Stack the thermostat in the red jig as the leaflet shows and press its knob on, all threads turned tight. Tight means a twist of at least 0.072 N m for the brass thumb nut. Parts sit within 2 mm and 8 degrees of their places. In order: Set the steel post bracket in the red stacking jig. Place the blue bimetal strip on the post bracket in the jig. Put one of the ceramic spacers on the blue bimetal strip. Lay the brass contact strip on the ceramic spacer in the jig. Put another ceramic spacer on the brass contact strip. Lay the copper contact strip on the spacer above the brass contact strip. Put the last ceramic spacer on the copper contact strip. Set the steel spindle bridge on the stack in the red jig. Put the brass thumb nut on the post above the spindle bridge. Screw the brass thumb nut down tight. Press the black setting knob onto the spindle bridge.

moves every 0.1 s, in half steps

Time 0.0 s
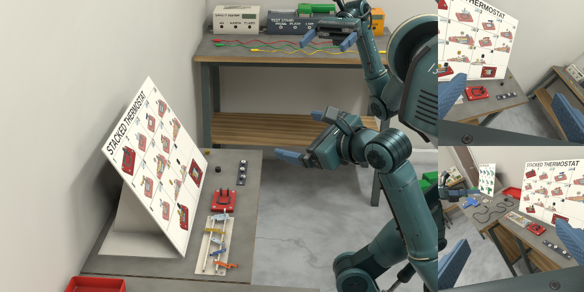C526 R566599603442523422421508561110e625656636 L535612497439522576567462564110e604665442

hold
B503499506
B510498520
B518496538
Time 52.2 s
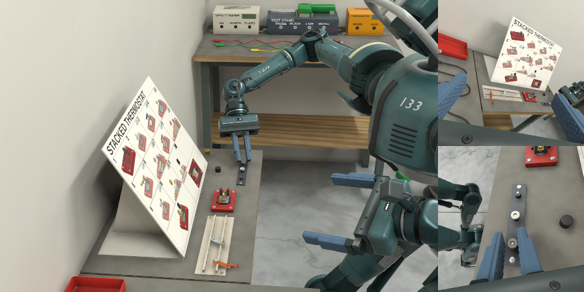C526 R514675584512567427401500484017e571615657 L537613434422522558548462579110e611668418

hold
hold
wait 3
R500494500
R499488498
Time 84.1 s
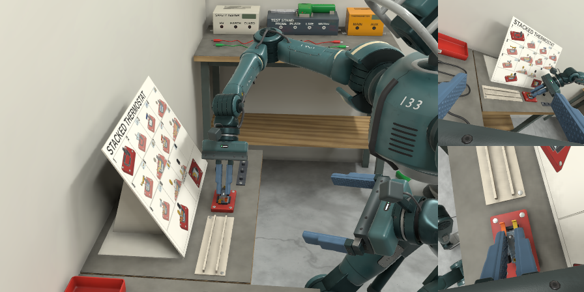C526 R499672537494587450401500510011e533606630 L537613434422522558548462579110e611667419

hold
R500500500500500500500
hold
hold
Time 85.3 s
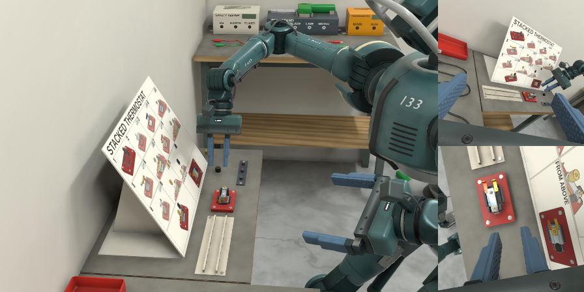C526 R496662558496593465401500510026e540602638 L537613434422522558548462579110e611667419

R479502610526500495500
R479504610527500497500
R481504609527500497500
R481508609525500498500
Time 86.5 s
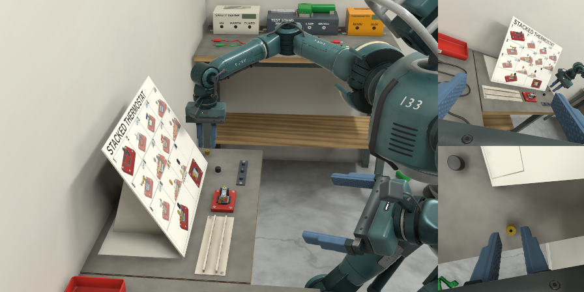C526 R488673604500600500401500510026e549606646 L537613434422522558548462579110e611667419

hold
R499512498500500500494
R498524497
R499526498
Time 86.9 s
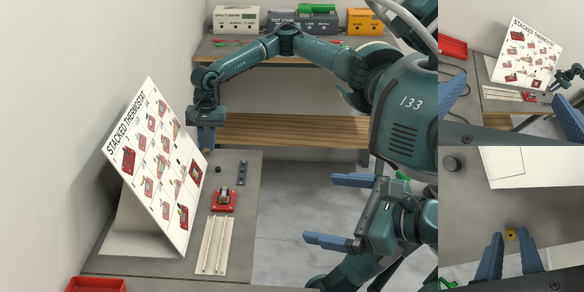C526 R487676603500600500401500510020e548606645 L537613434422522558548462579110e611667419

R500518500
R500510500
hold
hold
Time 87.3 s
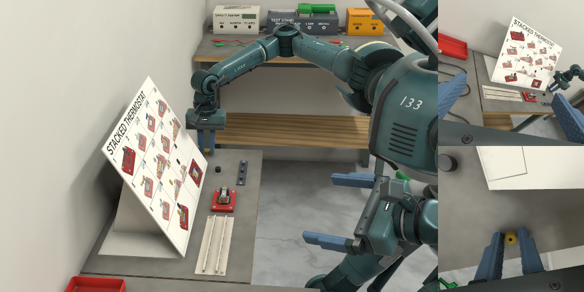C526 R487678604500600500401500510020e548607645 L537613434422522558548462579110e611667419

R500500500500500500489
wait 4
R500500500500500500496
R500500500500500500504
hold
hold
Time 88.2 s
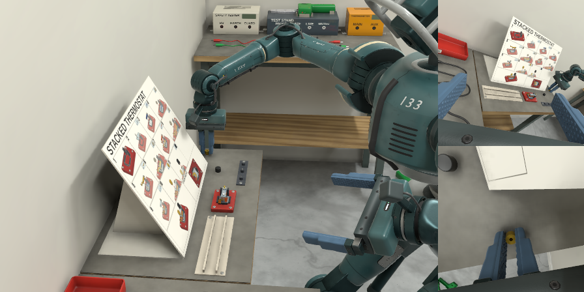C526 R487678604500600500401500510013e548607645 L537613434422522558548462579110e611667419

R500484500
R501468497
R501456487500496500500
R505450475500488500500
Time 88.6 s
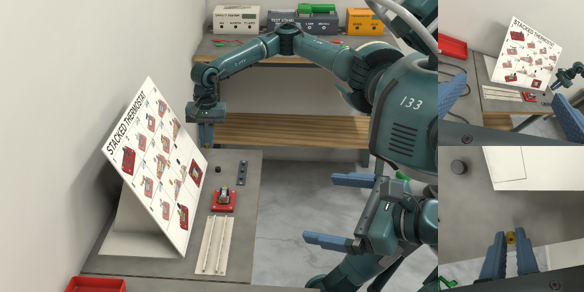C526 R487671602500600500400500508013e548606645 L537613434422522558548462579110e611667419

R508444454500478500500
R510444436500472500500e479470480
R512460425500468500500e473472474
R513480422500464500500
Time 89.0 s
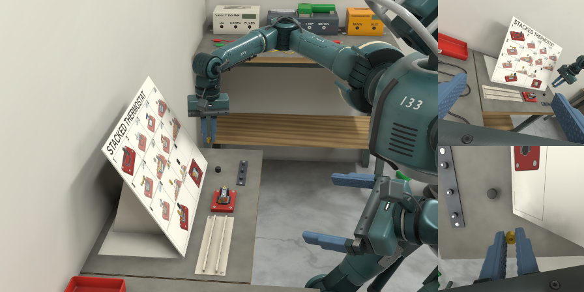C526 R490661588499600500401499486013e545601641 L537613434422522558548462579110e611667419

R515496421499464498500
R515500421499464498500
R515500421500464500500
R514500423500466500500
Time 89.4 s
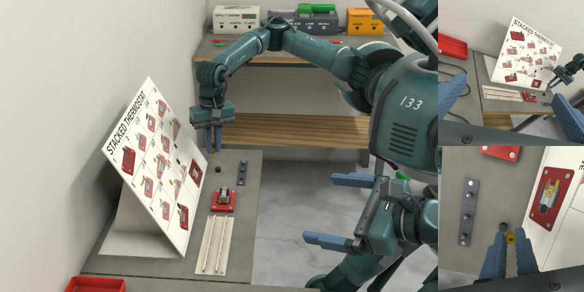C526 R493661571500600501408500460013e537599634 L537613434422522558548462579110e611667419

R513500422500466500500e465482451
R515500421499464498500
R513498422500464500500
R513500422498466501500
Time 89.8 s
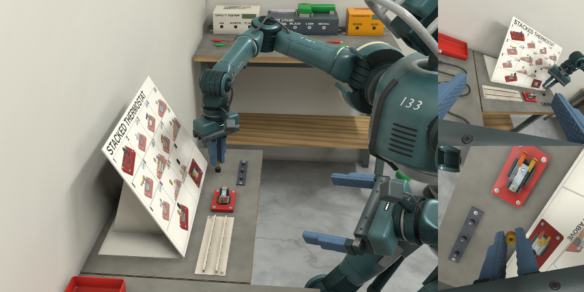C526 R496661554500600501422500438013e529596623 L537613434422522558548462579110e611668419

R513510422498466501500
R514518423499466498500
R513522436500470500500
R508520451498478501500
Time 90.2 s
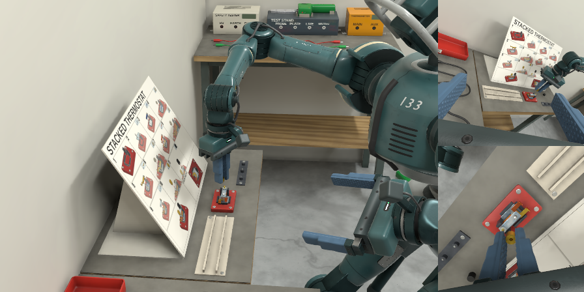C526 R499665540500600500438500421013e523596611 L537613434422522558548462579110e611668419

R504512473498488501500
R502506489500494500500
R501502497
hold
hold
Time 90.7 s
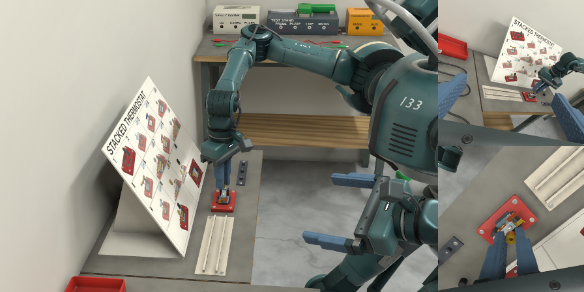C526 R499666537500600500441500419013e522597607 L537613434422522558548462579110e611668419

R500500500
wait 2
R501506502
R501512502
R501514502
R502510499
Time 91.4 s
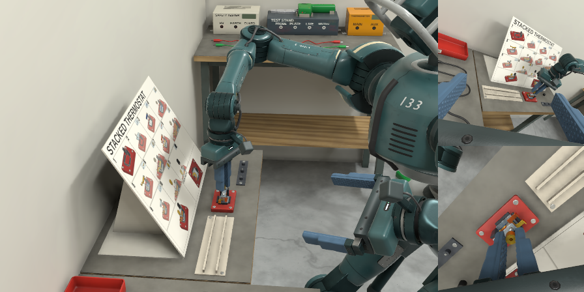C526 R499668537500600500441500419013e522598608 L537613434422522558548462579110e611668419

R502508499
R500508500
R500508500
R500508500
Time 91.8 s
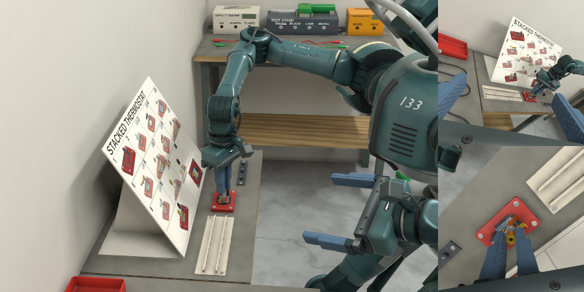C526 R500669537500600500441500419013e521599607 L537613434422522558548462579110e611668419

R500508500e500496500
R500506500
R500506500
hold
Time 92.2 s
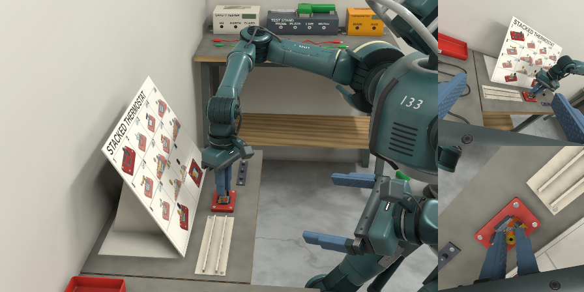C526 R500670537500600500441500419013e521598607 L537613434422522558548462579110e611667419

hold
R500506500499546498500
R500506500499592498500
R500506500500612500500e502492499
